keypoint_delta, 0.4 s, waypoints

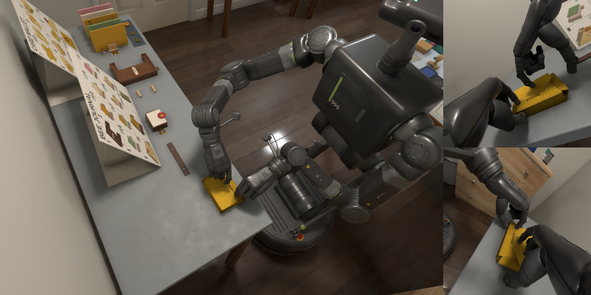R 75 886 463, 2 100 -4, 43 -4 -90, 47, tips 15 3 124, 15 87 122, 6 44 74, -10 40 66, -21 39 59. L 144 905 400, -42 88 -22, 68 46 56, 8, tips 15 -30 124, 15 -63 126, 6 -44 75, -10 -40 66, -22 -39 60. Base. Camera 1738, 7 84 54, 100 -9 0

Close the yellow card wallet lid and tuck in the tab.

R485525531535502431524472453t500508494i500494496m500500500r500500500l500500500 L499502500498499497505503502t500500500i499500500m499500500r499500500l500500500 B500500500
